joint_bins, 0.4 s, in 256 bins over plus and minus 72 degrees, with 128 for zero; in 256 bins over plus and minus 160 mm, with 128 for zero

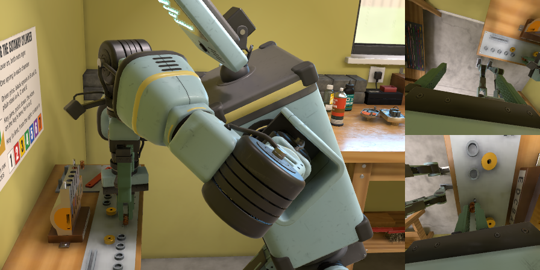R joints 121 11 -101 111 -89 79 0, 373 15 28, 0 0 -100, 99 17 0, 13. L joints 156 67 -95 124 121 -107 61, 352 307 267, 1 0 -100, 0 -100 0, 110. Torso joints 408. Base. Camera 310 1020 608, -12 -93 -34, -99 11 4

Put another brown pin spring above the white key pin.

131 129 129 128 132 129 127 0 128 128 128 128 128 128 128 255 129 128 128 128
